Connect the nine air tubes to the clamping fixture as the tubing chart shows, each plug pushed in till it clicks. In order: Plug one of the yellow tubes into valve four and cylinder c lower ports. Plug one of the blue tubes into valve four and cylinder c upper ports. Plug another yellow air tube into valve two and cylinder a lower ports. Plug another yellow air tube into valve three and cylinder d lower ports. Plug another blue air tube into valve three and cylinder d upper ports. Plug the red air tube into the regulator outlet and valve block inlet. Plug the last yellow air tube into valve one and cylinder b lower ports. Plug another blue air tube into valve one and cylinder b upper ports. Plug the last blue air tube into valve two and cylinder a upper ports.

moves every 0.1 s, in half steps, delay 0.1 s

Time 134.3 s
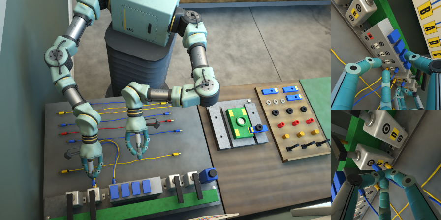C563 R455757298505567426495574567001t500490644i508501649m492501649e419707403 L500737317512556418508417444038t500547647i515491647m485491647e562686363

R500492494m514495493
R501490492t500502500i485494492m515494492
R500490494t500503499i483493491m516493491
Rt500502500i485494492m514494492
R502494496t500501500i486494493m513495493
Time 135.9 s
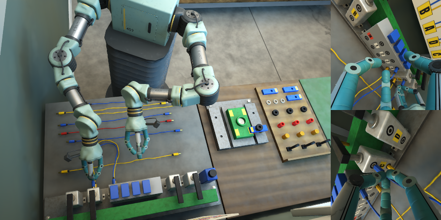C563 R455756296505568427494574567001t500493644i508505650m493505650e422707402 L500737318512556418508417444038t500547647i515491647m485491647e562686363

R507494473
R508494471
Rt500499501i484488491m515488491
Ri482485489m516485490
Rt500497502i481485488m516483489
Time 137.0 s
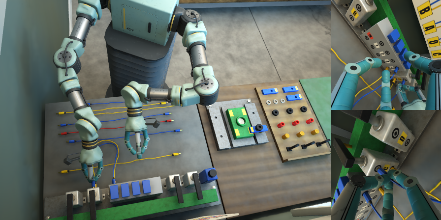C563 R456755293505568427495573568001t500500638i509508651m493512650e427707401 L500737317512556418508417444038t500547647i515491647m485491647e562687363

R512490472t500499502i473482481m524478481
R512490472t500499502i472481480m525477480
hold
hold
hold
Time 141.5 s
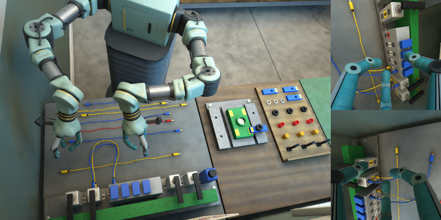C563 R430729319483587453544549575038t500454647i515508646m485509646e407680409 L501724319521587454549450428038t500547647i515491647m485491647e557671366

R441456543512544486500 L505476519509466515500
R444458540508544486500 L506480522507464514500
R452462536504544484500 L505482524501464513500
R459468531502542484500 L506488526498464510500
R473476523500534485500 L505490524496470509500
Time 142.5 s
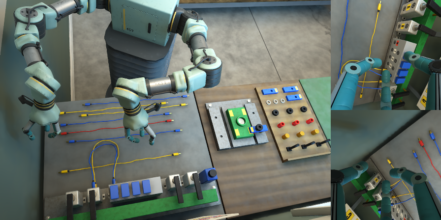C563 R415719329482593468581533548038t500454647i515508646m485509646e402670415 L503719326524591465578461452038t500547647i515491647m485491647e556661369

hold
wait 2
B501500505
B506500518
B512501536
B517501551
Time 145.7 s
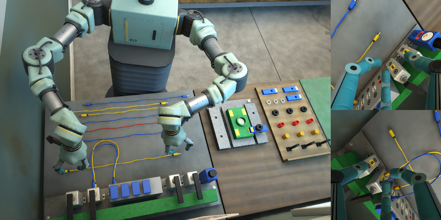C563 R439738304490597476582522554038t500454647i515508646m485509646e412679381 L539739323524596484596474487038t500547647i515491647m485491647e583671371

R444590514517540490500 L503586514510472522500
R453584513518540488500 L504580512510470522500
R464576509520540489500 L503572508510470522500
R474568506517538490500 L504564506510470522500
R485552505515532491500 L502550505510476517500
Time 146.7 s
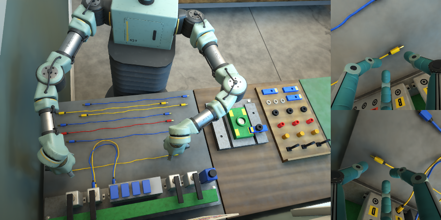C563 R427763306497600499599503517038t500454647i515508646m485509646e418696377 L539763326504600500599496517038t500547647i515491647m485491647e590690370

hold
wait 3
R501496507
hold
hold
R502496505
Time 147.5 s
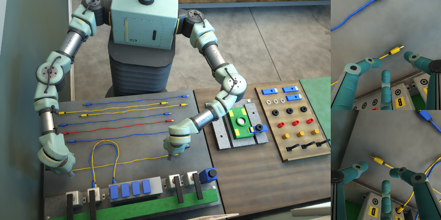C563 R427763306496600499599504517038t500454647i515508646m485509646e418696377 L539763326504600500599496517038t500547647i515491647m485491647e590690370

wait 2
R502518505 L502520501
R503540503 L503544497
R505554504 L503560497502502501500
R505552504 L503560497
R502540505 L502546501
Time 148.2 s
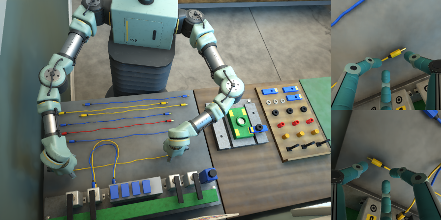C563 R428770306496600500599504517038t500454647i515508646m485509646e420700376 L540770325504600501599496516038t500547647i515491647m485491647e590694370

R500524506 L501532503
R500512506 L500520504
L498510504
L499506502
hold
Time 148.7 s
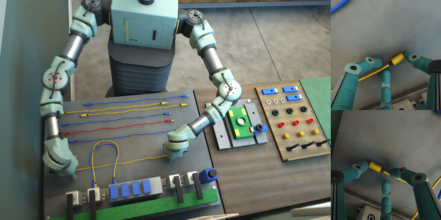C563 R428775306496600499599504517038t500454647i515508646m485509646e421704376 L540776325503600501599496516038t500547647i515491647m485491647e589699370

L501500503
Lt500499501
Lt500498501
hold
Lt500498500
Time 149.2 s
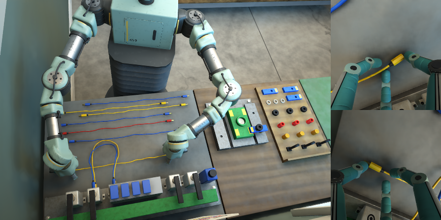C563 R428775306496600499599504517038t500454647i515508646m485509646e421704376 L540777325504600501599496516038t500547647i515491647m485491647e589699370

Lt500498499
Li495503500m505503500
Lt500499498i493504500m506504500
Lt500501499
Lt500503499
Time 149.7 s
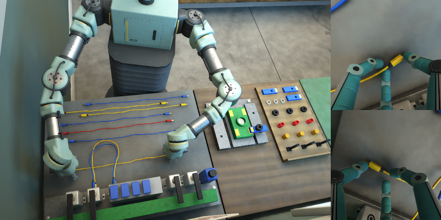C563 R428775306496600499599504517038t500454647i515508646m485509646e421704376 L540777325504600501599496516031t500545646i511493647m489494647e589699370

Lt500504501
hold
Lt500500502
Lt500498501
Lt500496501
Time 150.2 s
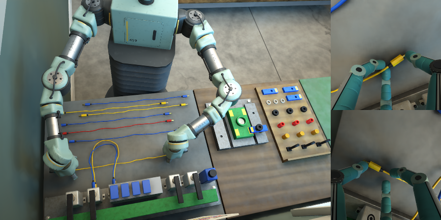C563 R428775306496600499599504516038t500454647i515508646m485509646e421704376 L540777325503600501599496516030t500549647i508495647m491495647e589699370

Lt500495500
L499498502t500494499
Lt500496498
Lt500499498
Lt500503499
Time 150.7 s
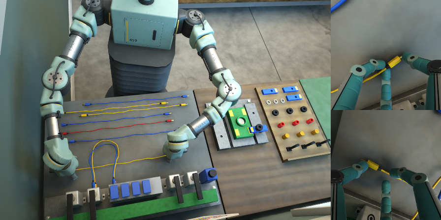C563 R428775306496600499599504516038t500454647i515508646m485509646e421704376 L540777325503600501599496516025t500543646i508495647m491495647e589699370

Lt500506500
Lt500504501
hold
L501496503499500497500t500500501
R495496507 L495496502502500486500
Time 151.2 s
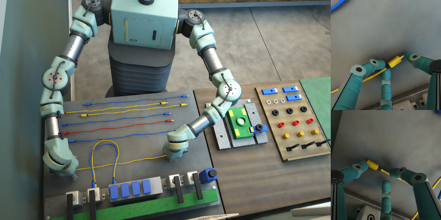C563 R428775306496600499599504517038t500454647i515508646m485509646e421704376 L540777325503600501599497516029t500548646i508495647m491495647e589699370

R490498509500498500500 L489496500503500471500
R488502508 L485494500506500459500
R491508507 L487494501507500453500
R495510507 L491494501505500463500
R501506507t500499499
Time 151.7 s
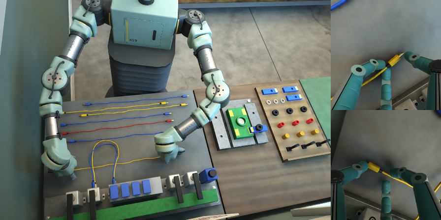C563 R426776306496600500598504517038t500453647i515508646m485509646e421704376 L539777325526596505595474515029t500547647i508495647m491495647e576696366

hold
R504498506
L503496503
Rt500501500
Rt500502500
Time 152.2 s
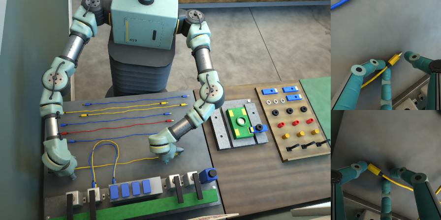C563 R426777306496600499598504517039t500452646i515508646m485509646e421705376 L539776324532595505594468515029t500547647i508495647m491495647e571696365

Rt500503501
Rt500503501
Rt500502501i494497500m506496500
Rt500500501
Rt500498500
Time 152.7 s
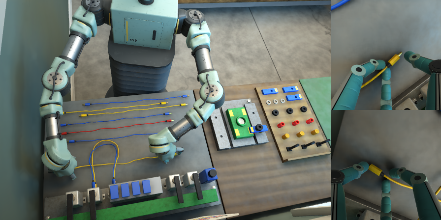C563 R426777306496600499598504517034t500455647i513507646m487508647e421705376 L539776324532595505594468515029t500547647i508495647m491495647e571696365

Rt500497500
Rt500496499i498499500
Rt500496498
Rt500498498
Rt500501499
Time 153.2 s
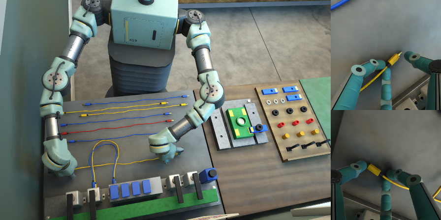C563 R426777306496600500598504517031t500450646i509505647m491505646e421705376 L539776324532595505594468515029t500547647i508495647m491495647e571696365

Rt500502501
Rt500502501
Rt500502501
Rt500504501
Rt500505501
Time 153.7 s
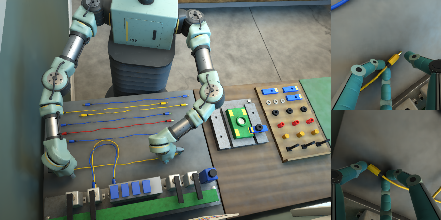C563 R426777306496600500598504517029t500452646i509505647m491505646e421705376 L539776324532595505594468515029t500547647i508495647m491495647e571696365

Rt500505501
hold
Rt500501500
R503498508499500502500t500497499e513498495
R506498507498500516500t500494498e514490497
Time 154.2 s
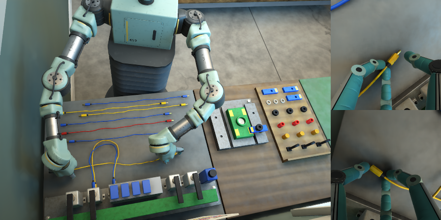C563 R426777306496600499598504517027t500456647i509505647m491505646e421705376 L539776324532595505594468515029t500547647i508495647m491495647e571696365

R506496507493500532500t500492498
R508494506490500544500t500495499
R508492506492500544500t500500501
R507492505493500532500t500503501
Rt500504501
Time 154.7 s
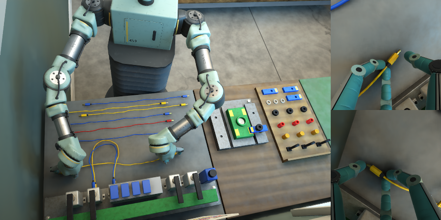C563 R427776306473596495595527517031t500450646i509505647m491505646e422701376 L539776324532595505594468515029t500547647i508495647m491495647e571696365

R500496504
hold
hold
hold
hold
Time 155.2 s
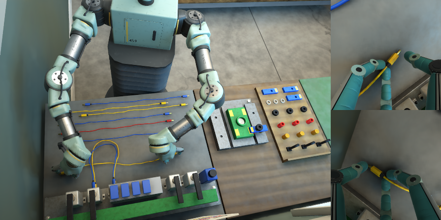C563 R427776306469595494593532516029t500453647i509505647m491505646e424700375 L539776324532595505594468515029t500547647i508495647m491495647e571696365

R506496507498500516500t500505500i496497500m504498500 L499498502502500484500t500495500i495503500m505502500
R510496506495500533500 L499498502505500467500
R515494506492500544500t500505500i495497500m504498500 L493496501508500456500t500495500m506503499
R511494505492500546500t500505500i494497499m506497499 L491494501507500453500t500495500i493504499m508503499
R511492505491500548500t500505500i493497499m507497499 L488492502507500453500t500495500i492503498m508503498
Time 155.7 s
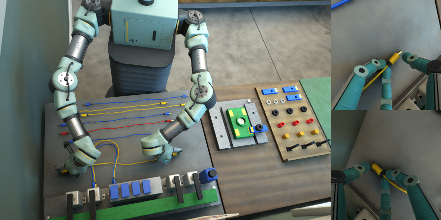C563 R428776307453588492587548515023t500458647i507503648m492503648e428700374 L539776324547588508587452514023t500542647i508497648m492497648e562697364

R510490506492500546500t500505500m508497499 L488490502506500455500t500495500i495501498
R508490506495500533500t500505500i496499498m505500498 L492490503505500467500t500495500m505501497
R504490506497500518500t500505500 L497490503t500495500e452530510
R502492505t500505500m504500497 Lt500495500e482520506
Rt500505500 Lt500495500m505500498
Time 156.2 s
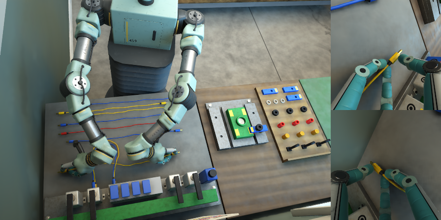C563 R429775307433574488572568513017t500466647i507502649m492502649e439703372 L537775324567573511572432512017t500535647i508498649m492498649e542702365

Rt500505500 Lt500495500
Rt500505500 Lt500495500
Rt500505500 Lt500495500
Rt500505500 L500496504t500495500
Rt500505500 Lt500495500
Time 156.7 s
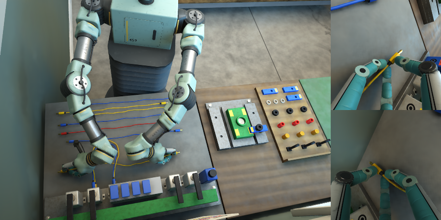C563 R429774307433573488572568513012t500474647i507502648m492502648e439702372 L537775324567573511572432512013t500527647i508498649m492498649e542703366

Rt500505500 Lt500494500
Rt500505500 Lt500494500
R500494504t500505500 Lt500494500
R500488504t500506500 L501490503t500498499i493502497m507502497
R502480505t500506500 L501480503t500494497i486506493m514506493
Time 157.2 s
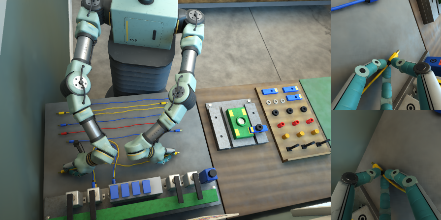C563 R429774307433573488572568513008t500481647i507502648m492502648e439702372 L537775324567573511572432512008t500519647i508497649m492498649e542703366

R502468505501500492500t500506500 L498466504499500508500
R504458506502500484500t500506500 L497456503496500516500
R505448504504500480500t500504500 L497448503495500522500
R507446505505500478500t500504498i490496495m510497495 L497446503497500523500
R505458504502500484500t500506496i487494493m513494493 L498460504
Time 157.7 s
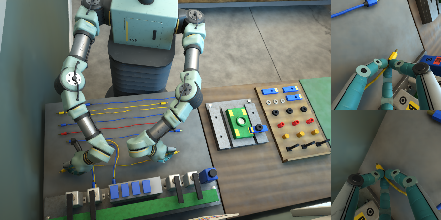C563 R430768307439579489578562514003t500488647i507503648m491503649e435697372 L536768324561579510578438513004t500516645i507500649m492500649e547696364

hold
hold
Rt500505498
L501496503
hold
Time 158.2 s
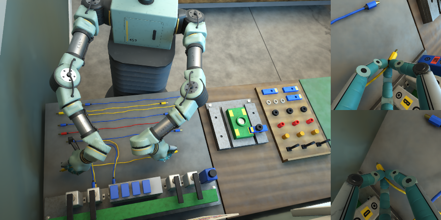C563 R430764307444582490581557514002t500489646i506502648m492502648e432693373 L536764324557582510581442513004t500515645i507500649m492500649e551692364

hold
hold
L503498503
hold
hold
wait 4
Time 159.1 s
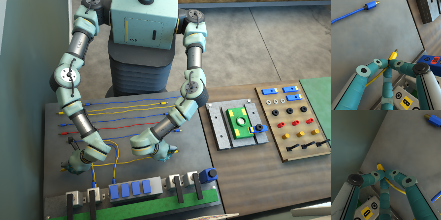C563 R430764307444582490581557514002t500489646i506502648m491502648e432693373 L536764324557582510581442513004t500515645i507500649m492500649e552692364

R498496525 L498496525
R494496552e465476507 L494496550
R488494582e438454520 L488494580
R483490603e430450523 L484490600
R483486614 L484486612
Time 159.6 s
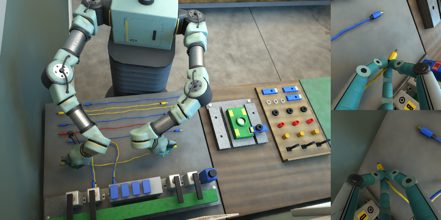C563 R429764315444582489581557514002t500489646i506502648m491502648e426689375 L535764332557582509581442513004t500515645i507500649m492500649e554689364

R481482618 L485482615
R483476614 L485476613
R482468610 L485468609
R486464590 L489464589
R492462566 L494466567500500500500
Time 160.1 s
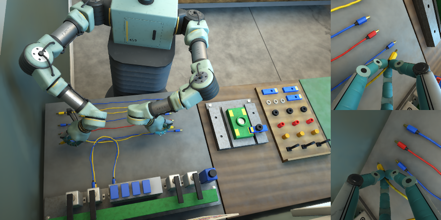C563 R425760338444582489581557514002t500489646i506502648m491502648e411677382 L531760355557582509581443513004t500515645i507500649m492500649e557678366

R501456533 L505472539501508503500e516482504
R513448505502500501500 L518476520502516505500
R544450484502498501500 L528478505501526507500
R572458472502494501500 L533478499501532507500
R596472466500490500500 L536480496501536507500
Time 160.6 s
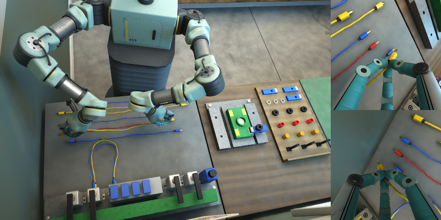C563 R428751342444582490581557515002t500489646i506502648m491502648e409668385 L533755361555583504583445505004t500515645i507500649m492500649e561672367

R603486465500486500500 L538482492501538507500
R607496467498482499500 L540488488500540504500
R609504467498478499500 L539492484498540504500
R610506470498474499500 L541496480498540504500
R612510471496470500500 L542500478497540503500e572536508
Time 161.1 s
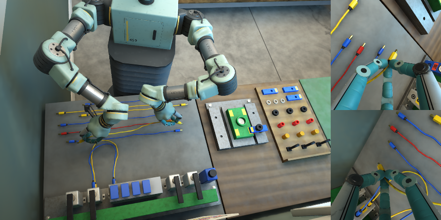C563 R449749334446582483579557524002t500489646i506502648m491502648e426668379 L541752358551585489583448481004t500515645i507500649m492500649e573672368

R611514473496466500500 L541502474497540501500
R611516473493460501500 L540506471496540500500
R603516476493456501500 L537508468496540500500
R594514478492454503500 L538512466494540500500
R579514483490454504500 L534514464494540498500
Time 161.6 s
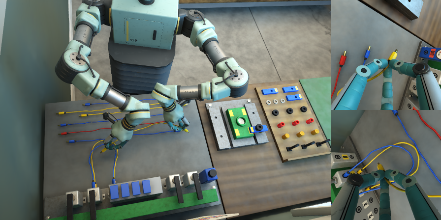C563 R472753328451581466569559542002t500489646i506502648m491502648e442674374 L549754351544586473575449459004t500515645i507500649m492500649e588679371

R567512485488454504500 L533516462493540497500
R557514489488452504500 L530518460491540496500
R548512490487452505500 L528520460491538496500
R539512490487454505500 L524522458489538495500
R532510490484456506500 L522522457489538495500
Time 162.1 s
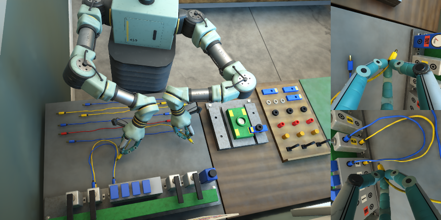C563 R486756324463575445549565557002t500489646i506502648m491502648e447680373 L556758342536583458560445442004t500515645i507500649m492500649e601691375

R528512490484456506500 L518522456488538493500
R524512490482456506500 L516522457488538493500
R517512490482456508500 L511522457486538492500
R513512490482456508500 L510520456486538492500
R509514489480456507500 L504520458484538491500
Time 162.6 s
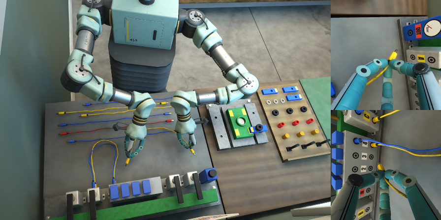C563 R492758320480567428527574561002t500489646i506502648m491502648e443685372 L560763332526578443540437433004t500515645i507500649m492500649e610703382

R506516485480456507500 L502520460484538491500
R501518483477458508500 L497520460482536490500
R497522477477458508500 L493520460482536490500
R493530469475458507500 L489520463482536490500
R493540460475460507500 L489518465482536492500
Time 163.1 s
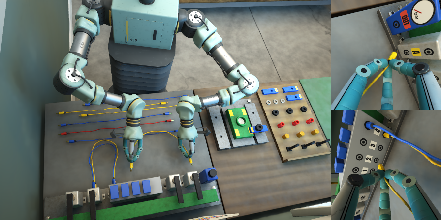C563 R494762316501554416504584554002t500489646i506502648m491502648e435692373 L559768323514569429518428433004t500515645i507500649m492500649e615710386

R501542457480470507500 L484514472485530494500
R510538461488480504500 L481508479487522495500
R511524474493490501500 L483502489
L491500496496506498500
hold
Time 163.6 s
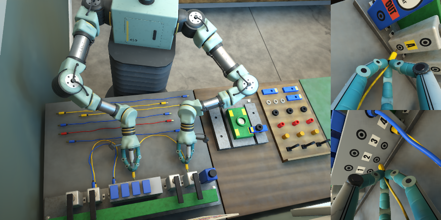C563 R495770308514545412493589545002t500489646i506502648m491502648e432701373 L556771317504562422503422438004t500515645i507500649m492500649e617713388

hold
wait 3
R497498501 L496496500
R496498498
hold
hold
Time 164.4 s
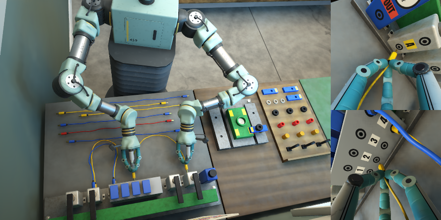C563 R495770307514545412493589544002t500489646i506502648m491502648e432702373 L556771317503562421503421438004t500515645i507500649m492500649e616713388

L497496501
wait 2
R496498505488502497500 L503492497500502500500
R494498504477502497500 L508488492498504499500
R495500502474502496500 L506490490
R497496497474502496500 L501496492
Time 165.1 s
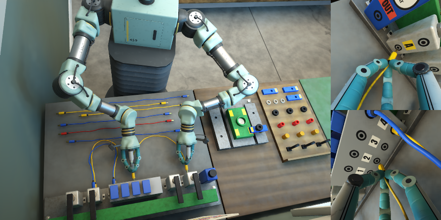C563 R495770307514540410494591540002t500489646i506502648m491502648e432704374 L556770316503562421502421438004t500515645i507500649m492500649e617713388

R500498494482502497500 L497500492500500500500
R502500494 L494504493
R505500493 L492504492
R505502493 L493504495
R505502493 L496500494
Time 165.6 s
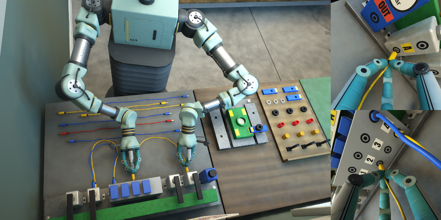C563 R495770305514529405496596529002t500489646i506502648m491502648e432711374 L556771314502561421502421439004t500515645i507500649m492500649e616713388

R503502493 L500498494
R501500492 L503494493
R500498494 L506492492
R498494495
R496492494
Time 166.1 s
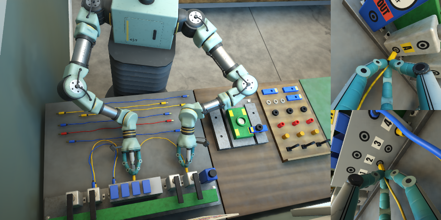C563 R496771304514529405496596529002t500489646i506502648m491502648e434712374 L556771313502562421502421438004t500515645i507499649m492500649e616713387

R496494494
hold
hold
R498496499
hold
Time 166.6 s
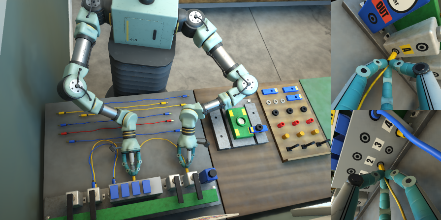C563 R496771303514529405496596529002t500489646i506502648m491502648e434711374 L557770312502562421502421438004t500515644i507499649m492500649e616712387

hold
R500498494 L499496493
R500498489e506510500 L499498487
R501496483e504512502 L501496483
R500494480e499510502 L505494478
R500494474e504504500 L507494473t500499500m515505492
R501492472 L509492469t500498500i485506492m516506492
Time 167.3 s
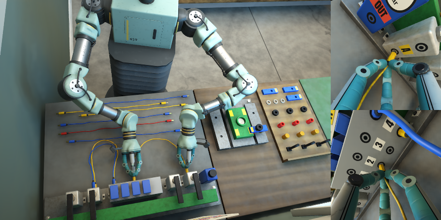C563 R496771302514529405496596529002t500489646i506502648m491502648e434712374 L556770311502562421502421438003t500514644i507498649m492498649e615712387

R502492468 L510492465i484508491m517508491
R502490468 L512490462t500499500i483510490m518509490
Rm514495494 Lt500498500i482511489m519511488
Rt500505498i486493493m515494493 Lt500498500i481512488m520512487
R501492472t500506497i484492492m516493492 L507496477t500498500i480514486m521513486
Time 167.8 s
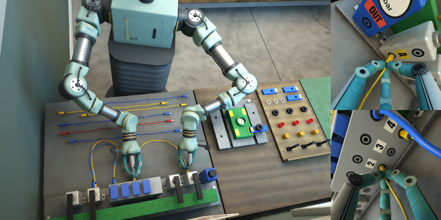C563 R496770300514530406496595530001t500490646i507503648m492503648e434712374 L557769309502562422502422438002t500510642i506494649m493495650e615712386

Rt500506497i483491491m517492491 Lt500498499i479515485m522514485
Rt500507497i482490490m518491490 Lt500497499i478516484m523515484
Rt500507496i481489489m519490489 Lt500496499i477517483m524516483
R500494480t500508496i480489488m520489488 L504500484t500496499i476518482m525516482
R499496491t500509495i479488487m521489487 L502502496t500495499i476519481m526517481
R499500502t500510495i478488486m522488486 L499504508
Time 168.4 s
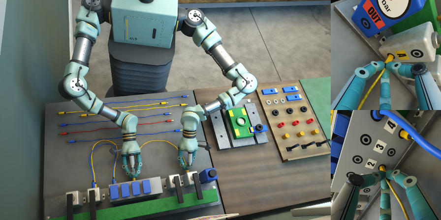C563 R496770300514530406496595530001t500491645i507504648m492504648e434712374 L557769308502562422502421438002t500509641i505492649m493494650e615712386

R499500508i477487485m523488485 L496506514
R498500510t500512494i476487484m524488484 L496506516
R498500510t500510495i479489486m522489487
Rt500506497i484492491m516493491
Rt500503498i487494493m513495493
